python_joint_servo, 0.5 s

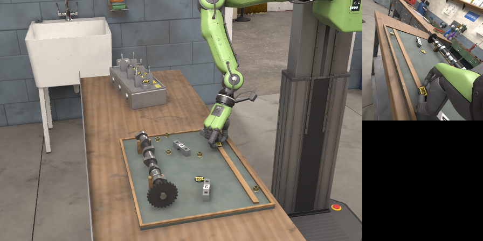R joints -59 82 104 -41 123, 278 -534 872, 0 0 -100, 68 -74 0, 13, tips 18 27 107, 18 66 108, 6 44 64, -10 42 57. Torso joints 812. Base. Camera 1485 -876 1562, -89 16 -43, 18 98 -1
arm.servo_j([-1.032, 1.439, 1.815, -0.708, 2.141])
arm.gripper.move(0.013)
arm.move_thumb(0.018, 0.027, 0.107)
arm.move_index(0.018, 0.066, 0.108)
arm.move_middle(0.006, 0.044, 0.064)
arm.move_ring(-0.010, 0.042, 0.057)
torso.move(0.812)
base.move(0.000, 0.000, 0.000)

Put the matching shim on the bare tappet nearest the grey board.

arm.servo_j([-1.008, 1.405, 1.810, -0.704, 2.099])
arm.gripper.move(0.000)
arm.move_thumb(0.017, 0.031, 0.105)
arm.move_index(0.018, 0.059, 0.106)
arm.move_ring(-0.011, 0.044, 0.055)
torso.move(0.845)
